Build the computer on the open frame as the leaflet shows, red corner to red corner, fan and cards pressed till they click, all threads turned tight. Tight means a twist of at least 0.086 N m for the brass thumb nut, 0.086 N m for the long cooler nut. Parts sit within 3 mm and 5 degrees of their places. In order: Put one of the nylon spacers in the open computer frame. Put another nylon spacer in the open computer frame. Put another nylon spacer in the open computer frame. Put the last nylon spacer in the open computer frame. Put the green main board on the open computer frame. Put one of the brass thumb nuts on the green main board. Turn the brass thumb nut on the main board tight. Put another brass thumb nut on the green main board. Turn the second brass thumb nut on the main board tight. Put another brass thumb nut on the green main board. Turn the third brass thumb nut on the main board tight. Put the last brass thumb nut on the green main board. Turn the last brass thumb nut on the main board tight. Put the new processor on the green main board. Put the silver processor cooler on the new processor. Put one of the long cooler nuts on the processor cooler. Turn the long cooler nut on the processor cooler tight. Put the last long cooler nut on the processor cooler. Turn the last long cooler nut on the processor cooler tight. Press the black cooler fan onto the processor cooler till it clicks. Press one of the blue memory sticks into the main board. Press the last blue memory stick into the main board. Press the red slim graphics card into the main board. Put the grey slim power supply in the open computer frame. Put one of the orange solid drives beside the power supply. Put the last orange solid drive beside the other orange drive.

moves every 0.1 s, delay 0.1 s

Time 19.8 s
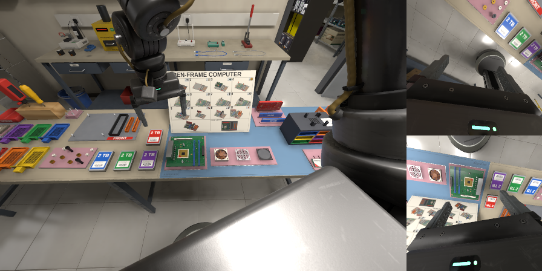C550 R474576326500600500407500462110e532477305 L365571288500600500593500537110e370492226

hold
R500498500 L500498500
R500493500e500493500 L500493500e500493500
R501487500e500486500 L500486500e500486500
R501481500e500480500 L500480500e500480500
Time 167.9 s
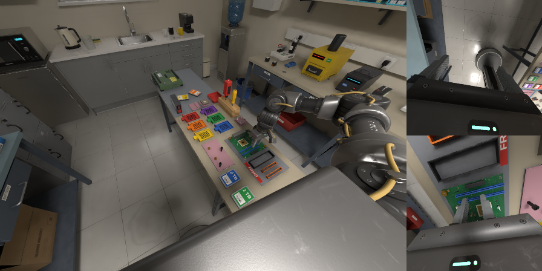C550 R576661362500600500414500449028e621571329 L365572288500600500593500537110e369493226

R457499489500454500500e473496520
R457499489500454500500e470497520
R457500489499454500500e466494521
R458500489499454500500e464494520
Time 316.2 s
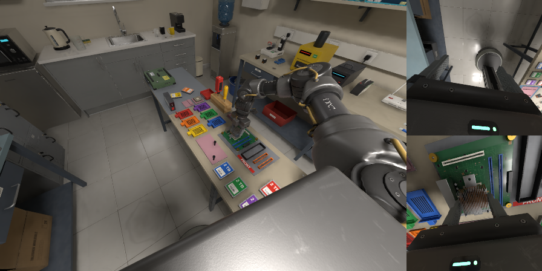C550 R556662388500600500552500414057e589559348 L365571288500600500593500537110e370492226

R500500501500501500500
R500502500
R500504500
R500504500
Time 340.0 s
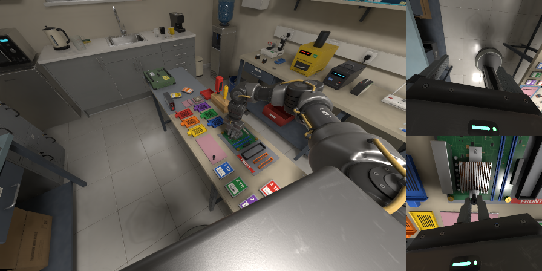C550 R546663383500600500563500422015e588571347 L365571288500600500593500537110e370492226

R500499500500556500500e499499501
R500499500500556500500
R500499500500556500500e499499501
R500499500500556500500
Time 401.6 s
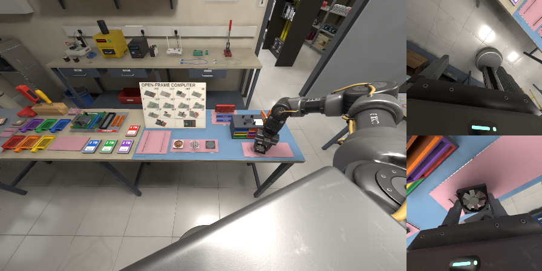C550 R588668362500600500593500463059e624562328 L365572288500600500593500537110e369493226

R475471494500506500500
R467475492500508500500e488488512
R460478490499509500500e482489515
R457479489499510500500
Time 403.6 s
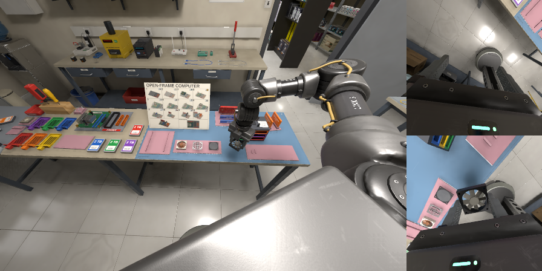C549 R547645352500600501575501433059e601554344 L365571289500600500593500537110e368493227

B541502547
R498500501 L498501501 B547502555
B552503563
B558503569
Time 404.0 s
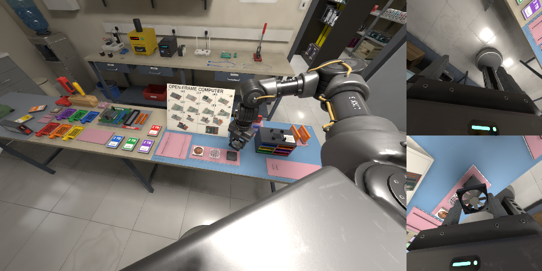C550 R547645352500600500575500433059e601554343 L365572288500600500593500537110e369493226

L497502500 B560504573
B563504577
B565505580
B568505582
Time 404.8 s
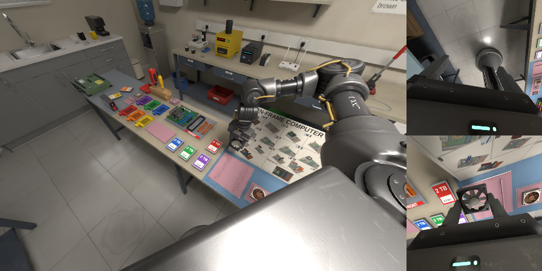C550 R546645352500600500575500433059e601554343 L365572288500600500593500537110e369493225

B558504569
B552504563
R501499498 L500500499 B546503555
B542503550
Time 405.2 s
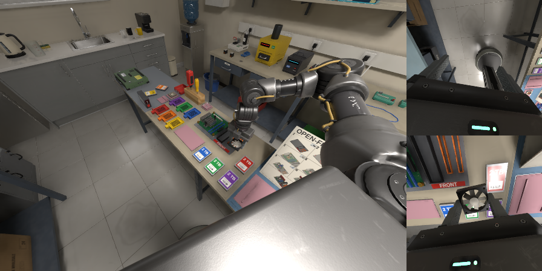C550 R547645352500600500575500433059e602554342 L365572288500600500593500537110e370493225

B534502540
L501499499 B526502531
R502499498 B519501521
L503498498 B511501512
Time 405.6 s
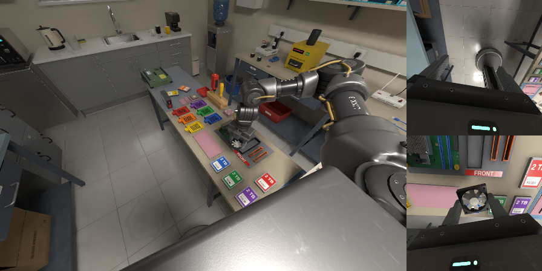C550 R547645352500600500575500433059e602553342 L365572288500600500593500537110e370493225

R503499498 L503498499
Re501498500
hold
hold
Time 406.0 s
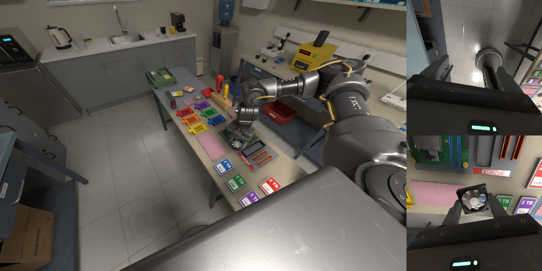C550 R547645352500600500575500433059e602553343 L365572288500600500593500537110e369493226

hold
hold
hold
hold
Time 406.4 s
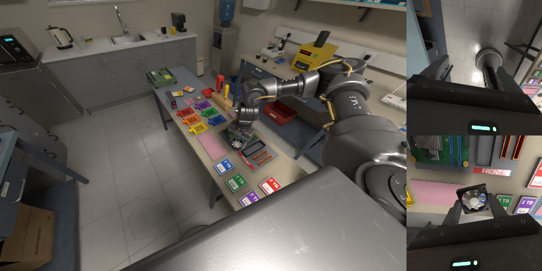C550 R547645352500600500575500433059e602553343 L365572288500600500593500537110e370493226

hold
hold
R501500505500501500500 B500500500
R502501511500502500500
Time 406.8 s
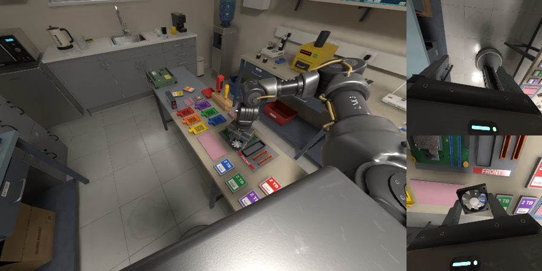C550 R547645352500600500575500433059e602553343 L365572288500600500593500537110e369493226

R505503521500505500500
R508505531500507500500
R510506539500508500500
R511507544500509500500
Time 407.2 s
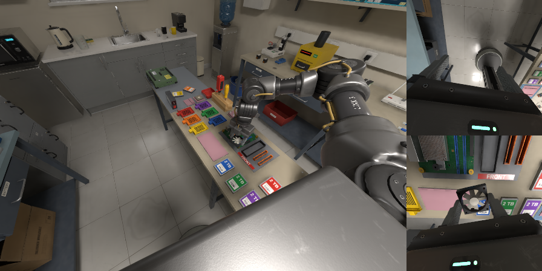C550 R549646361500600500570500429059e602554343 L365572288500600500593500537110e369493226

R511508546501510500500
R511510544501510500500
R510513539501509500500
R509516535501508500500
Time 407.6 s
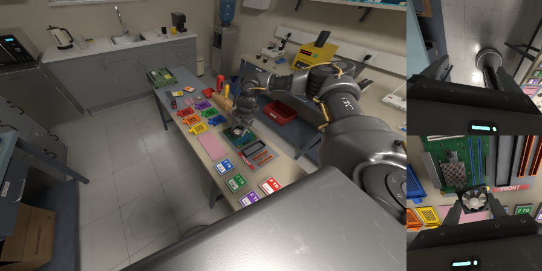C550 R554650379500600500559500420059e597556345 L365572288500600500593500537110e369493226

R507517527501506500500
R505517520500504500500
R503514512
R501509506501501499500
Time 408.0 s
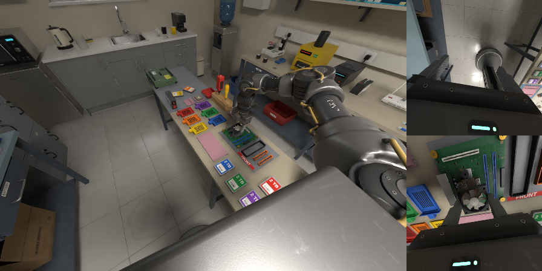C550 R557657392500600500552500414059e590561347 L365572288500600500593500537110e369493226

R501504502
R500501500
hold
hold
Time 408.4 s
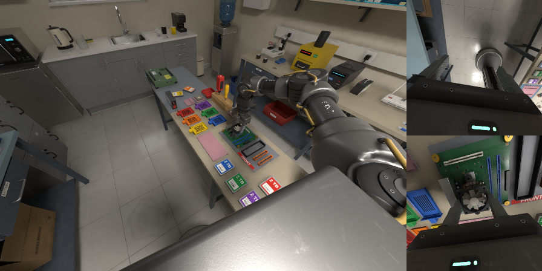C550 R558660393501600500551500414059e588563348 L365572288500600500593500537110e369493226

R500500500
hold
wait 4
R499500501500501501500
R499501501
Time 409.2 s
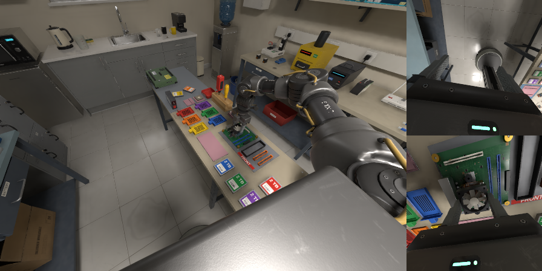C550 R558660393500600500551500414059e588563348 L365572288500600500593500537110e369493226

R500502500
R500504500
R500504500
R500504500
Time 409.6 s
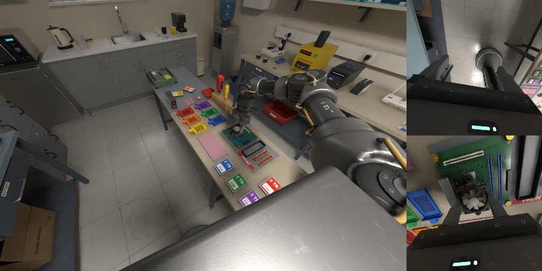C550 R558661394500600500550501413059e588564348 L365572288500600500593500537110e369493226

R500504500
R500504500
R500504500
R500503500
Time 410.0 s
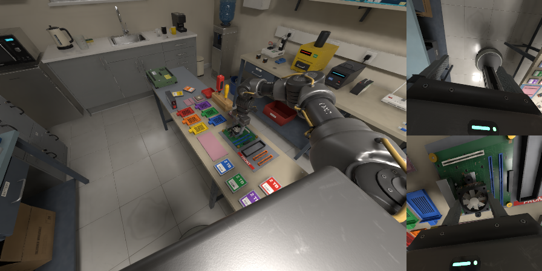C550 R558663394500600500550500413059e587565348 L365572288500600500593500537110e369493226

R500502500
hold
hold
R500504500
R500506500
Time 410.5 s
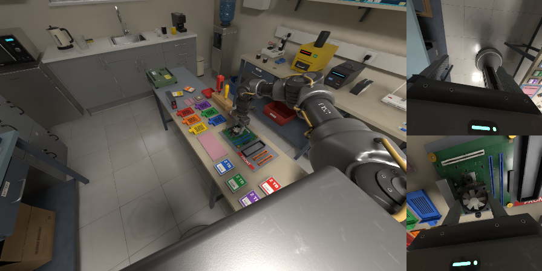C550 R558663394500600500550500413059e587565348 L365572288500600500593500537110e369493226

R500508500e497501501
R500509500
R500511500
R500511500499500500500
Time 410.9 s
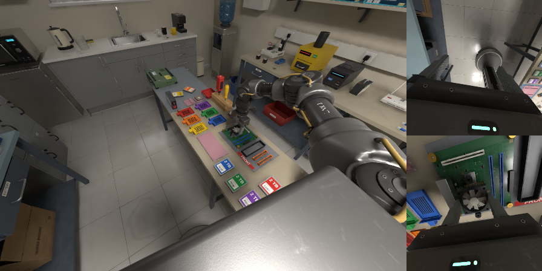C549 R558664395500600501550501413059e586565349 L365572289500600500593500537110e369493227

R500511500
hold
hold
R500507500
R500503500
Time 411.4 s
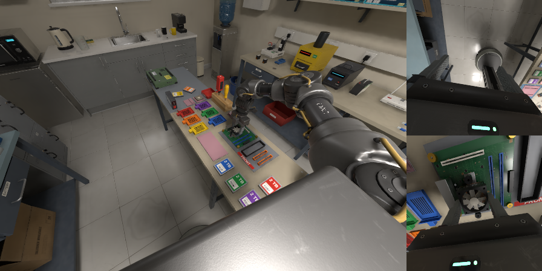C549 R558664395500600500550500413059e586565349 L365572289500600500593500537110e369493227

R500501500
R500499500
R500498500
hold
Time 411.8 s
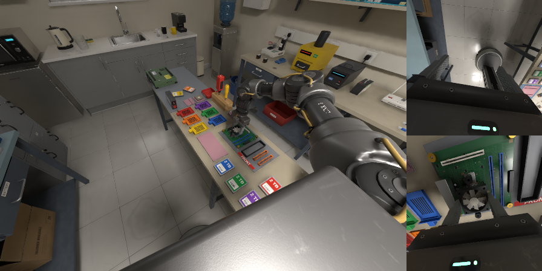C550 R558664393500600500550500413059e587565348 L365572288500600500593500537110e369493226

hold
R500500500500500500500
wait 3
R500500500500500500510
hold
hold
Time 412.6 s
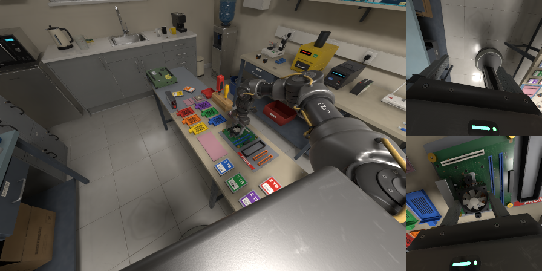C550 R558664394500600500550500413068e587565348 L365572288500600500593500537110e369493226

hold
R500493498
R499477497
R497465493500502500500
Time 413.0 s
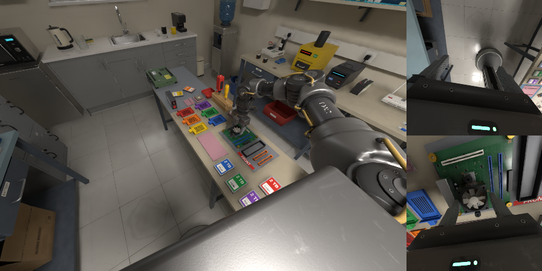C550 R558662393500600500550500413069e587564348 L365572288500600500593500537110e369493226

R494465485500504500500
R492471476499506500500
R488477468499507500500e515485495
R485481461500509500500e513482495 Le500500499
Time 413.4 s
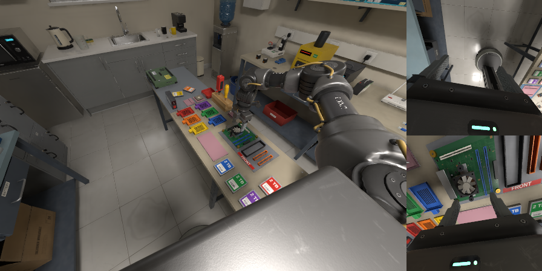C550 R555648386500600500544501410069e594556347 L365572288500600500593500537110e369493226

R483485455500511500500e510484495
R483488453499511500500e506486497
R484492456499510500500e501491499
R486495465499509500500e498494501
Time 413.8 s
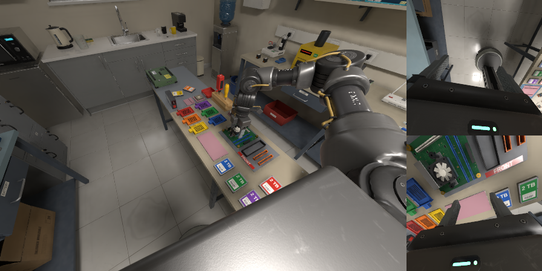C550 R548641367500600501530501405069e598550344 L365572288500600500593500537110e370493226

R491500475499506500500
R494500487499503500500
R498501494
hold
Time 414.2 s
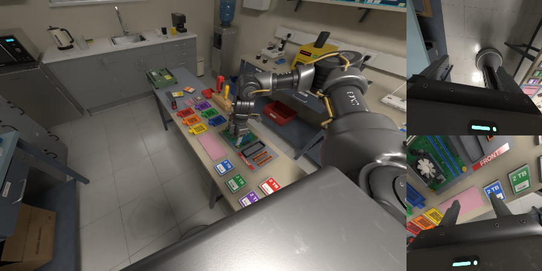C550 R544642358500600500523500403069e598549345 L365573288500600500593500537110e369493226

hold
hold
B499500499
B494500492
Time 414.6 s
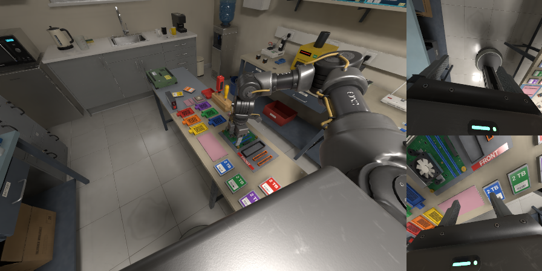C550 R544642358500600500523500403069e598549345 L365573288500600500593500537110e369493226

B485500481
L502499499 B475501468
R504498496 B467501458
R505498496501501501500 B460502450
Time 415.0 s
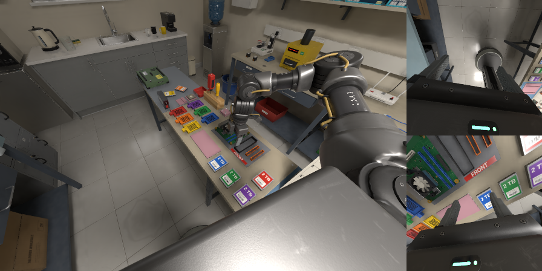C550 R544642358501600499523499403069e596549347 L366574288501600500593500537110e369493224

L503498497 B454502442
L501499499 B449503435
B445504428
B442504424
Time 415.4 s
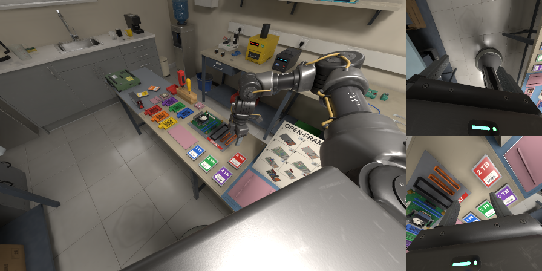C550 R544642358500600500522500402069e593549349 L366573289500600500593500537110e368493225

B440504424
R501499499 B439504423
B441504423
B444504427
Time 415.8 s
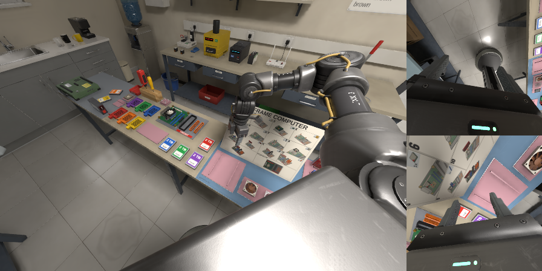C550 R544642358500600500522500402069e593550350 L365573289500600500593500537110e367493226

B447504432
R498500500 B453503440
B459503448
B466502457
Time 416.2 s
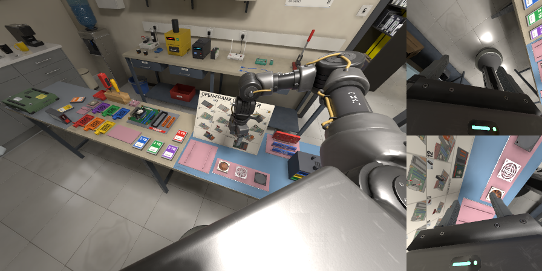C550 R544642358500600500522501402069e594550349 L365573289500600500593500537110e367493226

R498500501 B474501468
L497501501 B483501480
R496501502 L496502501 B491501488
L497502501
